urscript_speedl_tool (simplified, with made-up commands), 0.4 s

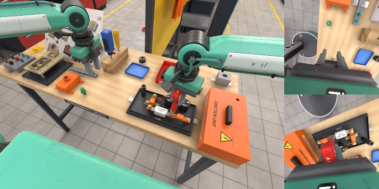R 126 401 307, 0 100 1, -84 -1 54, 21. L -197 373 441, 0 100 -1, 39 0 92, 34. Base. Camera 542, 0 77 64, 100 0 0

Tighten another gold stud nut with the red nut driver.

right: speedl(in_tool([0.006, 0.039, -0.043, 0.00, 0.01, -1.83]), a=5)
right: rq_move(255)
left: speedl(in_tool([0.000, 0.000, 0.000, 0.00, 0.00, 0.00]), a=5)
left: rq_move(176)
set_base([0.000, 0.000, 0.000])
